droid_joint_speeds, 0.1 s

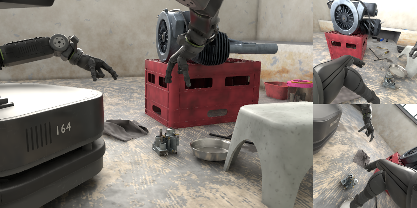R joints -2 69 -19 106 93 -53 -56, 394 -320 261, -1 -1 -100, 43 90 -1, 81, tips 13 -11 103, 20 89 104, 5 90 105, -8 34 56, -18 33 50. L joints 1 18 -30 110 38 -48 33, 417 -16 252, -12 -71 -70, -98 17 0, 81, tips 13 11 103, 20 -89 104, 5 -90 105, -9 -34 56, -18 -32 50. Torso joints 175. Camera -521 -758 409, 85 48 -21, 49 -87 0

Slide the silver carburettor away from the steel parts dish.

[1.30, -0.52, -1.00, -0.73, 0.10, -1.10, -1.26, 0.00, 0.000, 0.000, 0.000, 0.000, 0.000, 0.000, 0.000, 0.000, 0.000, 0.000, 0.000, 0.000, 0.000, 0.000, 0.000, 0.00, 0.00, 0.00, -0.01, 0.00, 0.01, -0.01, 0.00, 0.000, 0.000, 0.000, 0.000, 0.000, 0.000, 0.000, 0.000, 0.000, 0.000, 0.000, 0.000, 0.000, 0.000, 0.000, 0.003]
